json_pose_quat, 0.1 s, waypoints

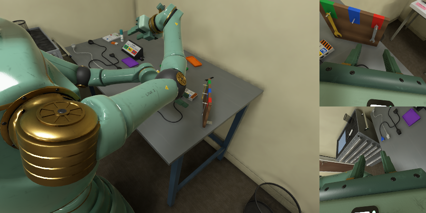R 528 171 347, -16 86 -49, 82 -17 -55, 40. L 559 -122 131, 48 -68 -55, -82 -57 0, 55. Base. Camera 46 -457 660, 52 50 -69, 70 -71 1
{"right": {"position": [0.528, 0.171, 0.347], "rotation": [0.474, -0.744, -0.438, -0.173], "gripper": 0.040}, "left": {"position": [0.559, -0.122, 0.131], "rotation": [0.218, 0.781, -0.408, 0.421], "gripper": 0.055}, "base": [0.000, 0.000, 0.000]}

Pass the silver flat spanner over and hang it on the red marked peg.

{"done": true}
